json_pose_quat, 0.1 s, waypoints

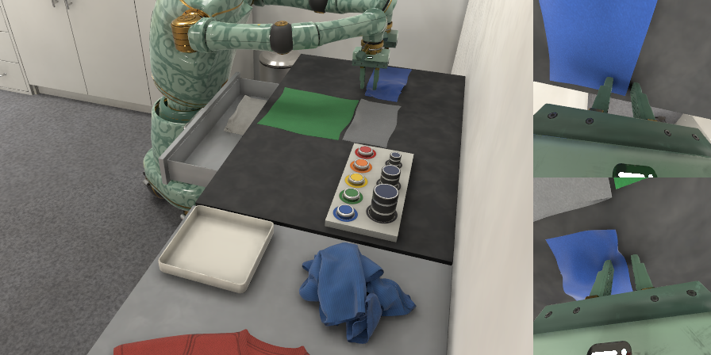R 733 -91 795, 5 -1 -100, -100 -1 -5, 30. L 737 82 795, 5 1 -100, -100 -1 -5, 30. Base. Camera 917 -1603 1553, -27 75 -61, 94 34 0
{"right": {"position": [0.733, -0.091, 0.795], "rotation": [0.013, -0.709, 0.704, -0.020], "gripper": 0.030}, "left": {"position": [0.737, 0.082, 0.795], "rotation": [0.020, -0.709, 0.705, -0.015], "gripper": 0.030}, "base": [0.000, 0.000, 0.000]}

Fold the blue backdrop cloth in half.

{"right": {"position": [0.733, -0.092, 0.792], "rotation": [0.014, -0.709, 0.704, -0.020]}, "left": {"position": [0.737, 0.082, 0.792], "rotation": [0.021, -0.709, 0.705, -0.016]}}
